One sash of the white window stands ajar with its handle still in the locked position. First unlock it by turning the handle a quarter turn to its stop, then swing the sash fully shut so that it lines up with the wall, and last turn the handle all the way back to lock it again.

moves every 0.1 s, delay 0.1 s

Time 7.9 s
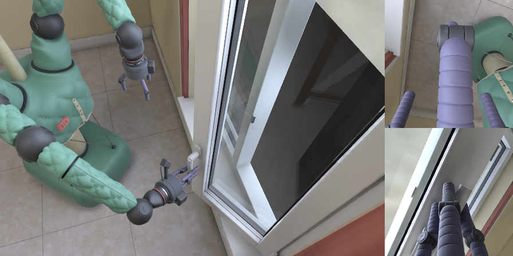C556 R504729356565531569447584513026e393674350 L454703425500600500453500412102e408597485

R522490477478502476500
R523487476478502476500
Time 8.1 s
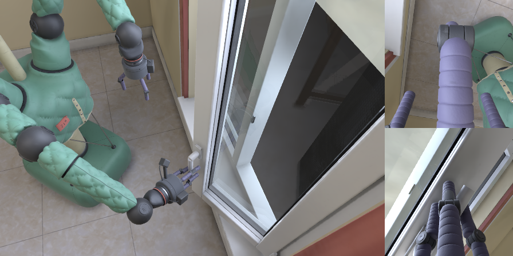C556 R505729355567531567455589504028e393675350 L454702425500600500453500412102e408597485

R523484476478503476500
R523481476478503476500
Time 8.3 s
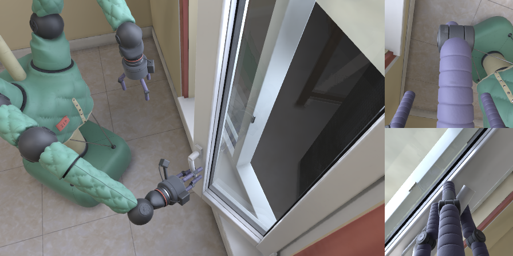C556 R508728353570529565465594495028e394676351 L454703425500600500453500412102e408597484

R522478476478503476500
R521475477479503476500
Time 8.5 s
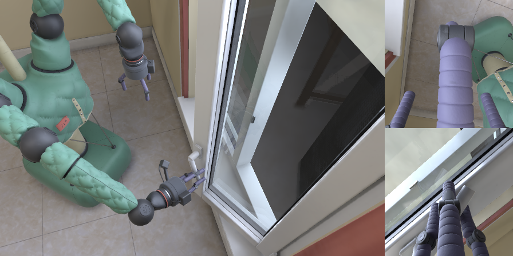C556 R510727350573528562476596485028e394677351 L455703425500600500453500412102e408597484

R519472478479503476500
R518469479479503475500
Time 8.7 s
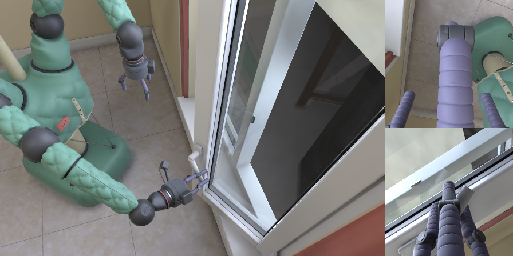C556 R512725348576526559487596475028e394679351 L455703425500600500453500412102e408597484

R517466480479503475500
R515463482479503475500
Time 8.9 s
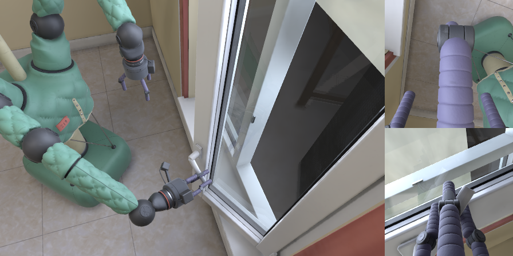C556 R514723347579524557497594466028e394679352 L455703425500600500453500412102e408597484

R513461483479503475500
R512458485479503474500
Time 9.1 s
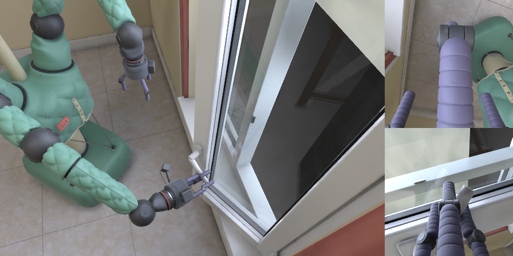C556 R516721345581521555507590456028e394679352 L455703425500600500453500412102e408597484

R510456487479503474500
R508454489479502474500e501495500
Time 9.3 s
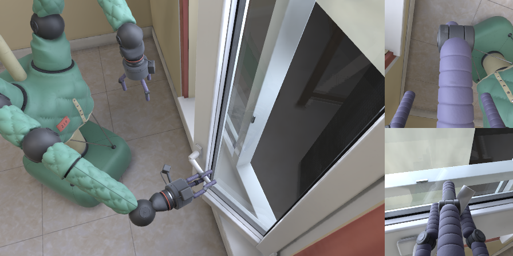C556 R517718344583517553516584448028e394679352 L455703425500600500453500412102e408597485

R505452491479502474500e499494501
R503451493479502474500e498494502
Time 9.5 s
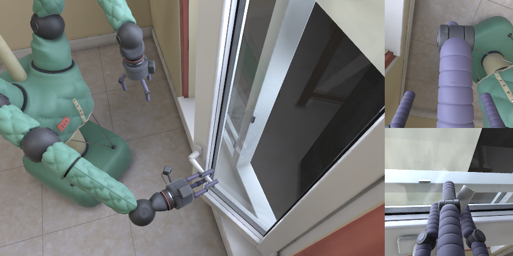C556 R518715343585513551525576440028e393679352 L455703425500600500453500412102e408597485

R500449496480501474500e498494502
R498450498481501476500e498493502
